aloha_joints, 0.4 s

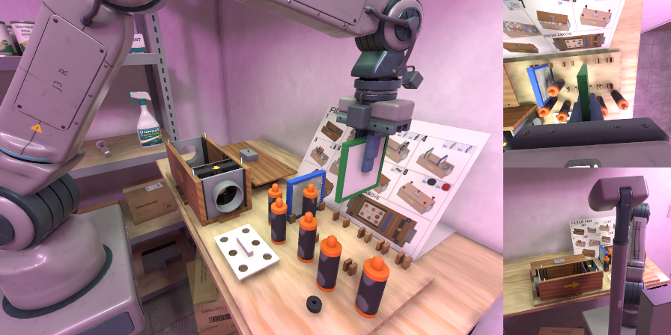R joints 31 33 14 75 -8 72 -15, 598 -223 228, 0 -1 -100, -4 -100 1, 9. Torso joints 591. Base. Camera 210 -458 416, 46 78 -42, 85 -53 -4
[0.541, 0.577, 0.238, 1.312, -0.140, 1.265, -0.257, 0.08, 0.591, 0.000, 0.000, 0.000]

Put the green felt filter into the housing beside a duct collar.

[0.503, 0.435, 0.290, 1.353, -0.121, 1.356, -0.173, 0.05, 0.591, 0.000, 0.000, 0.000]
